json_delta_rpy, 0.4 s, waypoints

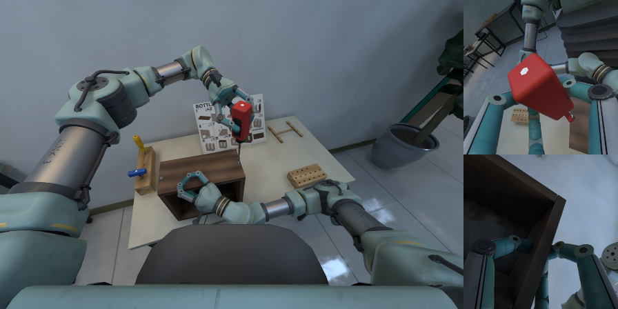R 382 171 261, 52 86 0, 0 0 100, 10, tips 0 -19 133, 3 8 132, -9 8 131. L 466 -39 452, -68 -59 -43, -65 76 -1, 31, tips 0 35 146, 4 -17 139, -6 -17 140. Base. Head 0 49. Camera 104 0 728, 66 0 -75, 0 -100 0

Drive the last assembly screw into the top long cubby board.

{"right": {"position": {"x": 0.7, "y": -0.1, "z": -0.5}, "rotation": {"roll": -0.1, "pitch": 0.1, "yaw": 0.1}, "grip": 0.09, "thumb": {"thumb_x": 0.0, "thumb_y": 24.1, "thumb_z": -20.1}, "index": {"index_x": -20.0, "index_y": -23.0, "index_z": -27.0}, "middle": {"middle_x": 21.3, "middle_y": -14.9, "middle_z": -24.5}}, "left": {"position": {"x": 0.2, "y": -0.1, "z": -6.8}, "rotation": {"roll": 0.1, "pitch": -0.1, "yaw": 0.0}, "grip": 0.12, "thumb": {"thumb_x": 0.0, "thumb_y": -41.0, "thumb_z": -20.5}, "index": {"index_x": -19.0, "index_y": 25.0, "index_z": -21.0}, "middle": {"middle_x": 22.0, "middle_y": 26.0, "middle_z": -23.0}}, "base": {"forward": 0.1, "left": -0.1, "turn_left": 0.0}}
